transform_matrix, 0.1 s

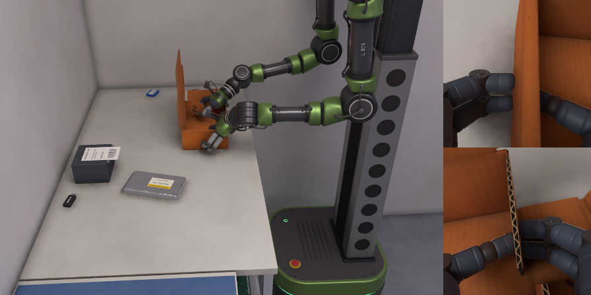R 543 -135 15, 80 -10 -59, -12 -99 0, 0, tips 0 -6 128, 12 8 130, -12 9 131. L 510 103 19, 67 -6 -74, -4 -100 4, 5, tips 0 13 128, 12 -10 129, -12 -9 129. Base. Camera 475 1487 892, -2 -84 -54, -100 3 -2
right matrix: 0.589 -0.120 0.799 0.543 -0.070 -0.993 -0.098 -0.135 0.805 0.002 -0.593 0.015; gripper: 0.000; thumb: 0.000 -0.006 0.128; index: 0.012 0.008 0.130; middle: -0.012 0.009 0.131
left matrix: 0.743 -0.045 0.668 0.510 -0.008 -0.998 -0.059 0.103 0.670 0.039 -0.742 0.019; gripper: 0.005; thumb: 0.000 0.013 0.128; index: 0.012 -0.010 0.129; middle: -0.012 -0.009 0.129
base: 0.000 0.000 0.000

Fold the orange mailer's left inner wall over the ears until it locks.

right matrix: 0.570 -0.117 0.813 0.542 -0.070 -0.993 -0.093 -0.133 0.819 -0.004 -0.574 0.011; thumb: 0.000 0.006 0.120; index: 0.012 -0.008 0.118; middle: -0.012 -0.003 0.125
left matrix: 0.720 0.007 0.694 0.512 0.003 -1.000 0.007 0.102 0.694 -0.003 -0.720 -0.004; gripper: 0.000; thumb: 0.000 0.007 0.125; index: 0.012 -0.007 0.128; middle: -0.012 -0.007 0.128
